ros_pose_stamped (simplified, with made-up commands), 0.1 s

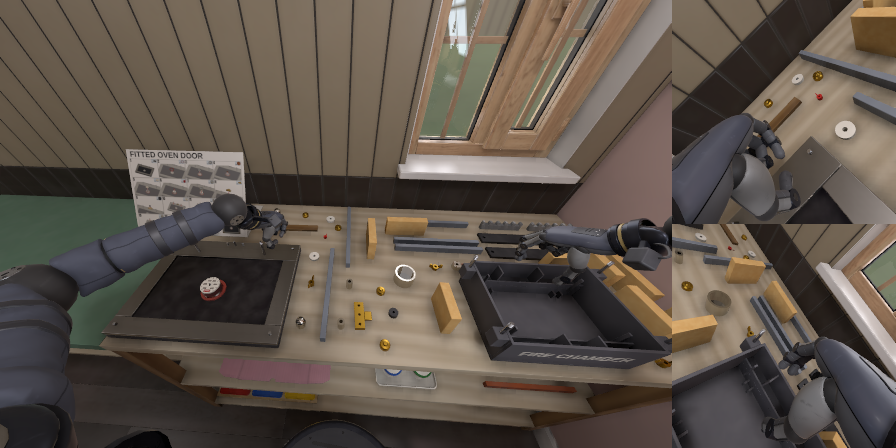R 508 -401 185, 0 0 -100, 82 57 0, 63, tips 15 8 124, 23 86 126, 6 86 125, -10 40 66, -21 39 60. L 586 258 90, -2 -7 -100, -98 19 1, 8, tips 17 -29 105, 19 -60 104, 6 -44 73, -10 -40 65, -21 -40 58. Base. Head 8 42. Camera 133 12 599, 73 11 -67, 14 -99 0
right_pose: {position: {x: 0.5080, y: -0.4009, z: 0.1853}, orientation: {x: -0.461, y: -0.887, z: 0.002, w: 0.001}}
right_gripper: {position: 0.0630}
right_thumb: {thumb_x: 0.0148, thumb_y: 0.0077, thumb_z: 0.1243}
right_index: {index_x: 0.0234, index_y: 0.0857, index_z: 0.1255}
right_middle: {middle_x: 0.0062, middle_y: 0.0857, middle_z: 0.1253}
right_ring: {ring_x: -0.0102, ring_y: 0.0401, ring_z: 0.0658}
right_little: {little_x: -0.0214, little_y: 0.0394, little_z: 0.0596}
left_pose: {position: {x: 0.5863, y: 0.2576, z: 0.0899}, orientation: {x: 0.634, y: -0.772, z: 0.019, w: 0.028}}
left_gripper: {position: 0.0076}
left_thumb: {thumb_x: 0.0173, thumb_y: -0.0293, thumb_z: 0.1047}
left_index: {index_x: 0.0191, index_y: -0.0602, index_z: 0.1044}
left_middle: {middle_x: 0.0061, middle_y: -0.0436, middle_z: 0.0731}
left_ring: {ring_x: -0.0101, ring_y: -0.0402, ring_z: 0.0650}
left_little: {little_x: -0.0214, little_y: -0.0396, little_z: 0.0583}
base: {forward: 0.0000, left: 0.0000, turn_left: 0.000}
head: {pan: 0.144, tilt: 0.735}

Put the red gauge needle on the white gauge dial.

right_pose: {position: {x: 0.5080, y: -0.4011, z: 0.1851}, orientation: {x: -0.461, y: -0.887, z: 0.002, w: 0.001}}
right_gripper: {position: 0.0633}
right_thumb: {thumb_x: 0.0148, thumb_y: 0.0073, thumb_z: 0.1243}
right_middle: {middle_x: 0.0061, middle_y: 0.0859, middle_z: 0.1253}
right_ring: {ring_x: -0.0102, ring_y: 0.0400, ring_z: 0.0658}
right_little: {little_x: -0.0211, little_y: 0.0395, little_z: 0.0596}
left_pose: {position: {x: 0.6114, y: 0.2330, z: 0.0827}, orientation: {x: 0.747, y: -0.663, z: 0.035, w: 0.032}}
left_gripper: {position: 0.0086}
left_thumb: {thumb_x: 0.0173, thumb_y: -0.0312, thumb_z: 0.1055}
left_index: {index_x: 0.0182, index_y: -0.0611, index_z: 0.1064}
left_middle: {middle_x: 0.0066, middle_y: -0.0435, middle_z: 0.0739}
left_ring: {ring_x: -0.0101, ring_y: -0.0407, ring_z: 0.0658}
left_little: {little_x: -0.0212, little_y: -0.0386, little_z: 0.0601}
